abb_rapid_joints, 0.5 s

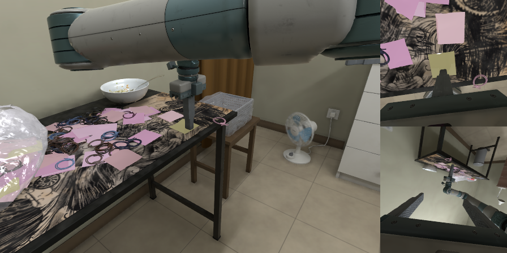R joints 29 44 -25 115 119 -52 123, 545 -99 984, 13 99 -7, -99 12 -6, 128. L joints 76 62 -89 107 -100 81 90, 552 386 766, 0 0 -100, 69 -72 0, 0. Torso joints 623. Camera -175 457 1136, 89 -9 -46, -11 -99 -2
T_ROB_R: MoveAbsJ [28.9,44.2,-24.7,114.8,118.7,-51.9,123.5], vmax, fine, tool0;
T_ROB_R: g_MoveTo 128.0;
T_ROB_L: MoveAbsJ [76.5,61.7,-89.4,107.1,-99.8,81.2,90.0], vmax, fine, tool0;
T_ROB_L: g_MoveTo 0.0;
Set_torso [622.9];

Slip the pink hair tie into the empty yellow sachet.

T_ROB_R: MoveAbsJ [29.0,44.2,-24.7,114.9,118.7,-51.9,123.6], vmax, fine, tool0;
T_ROB_L: MoveAbsJ [77.6,61.5,-91.1,107.6,-99.4,80.5,65.9], vmax, fine, tool0;
